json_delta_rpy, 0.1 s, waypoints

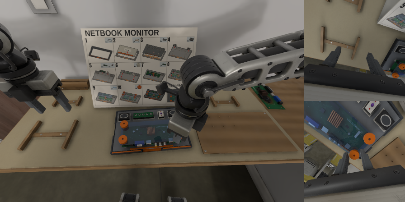R 301 -68 918, 0 0 -100, 88 -48 0, 32. L 339 326 964, 0 0 -100, 15 -99 0, 70. Base. Head 4 47. Camera 120 5 1254, 68 4 -73, 7 -100 0

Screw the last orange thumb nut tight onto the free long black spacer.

{"right": {"position": {"x": -0.2, "y": -0.4, "z": -0.1}, "rotation": {"roll": 0.0, "pitch": 0.0, "yaw": 5.6}, "grip": 0.00}, "left": {"position": {"x": -0.6, "y": -0.4, "z": -0.6}, "rotation": {"roll": 0.1, "pitch": -0.2, "yaw": 0.0}}, "head": {"pan": -0.3, "tilt": 0.0}}
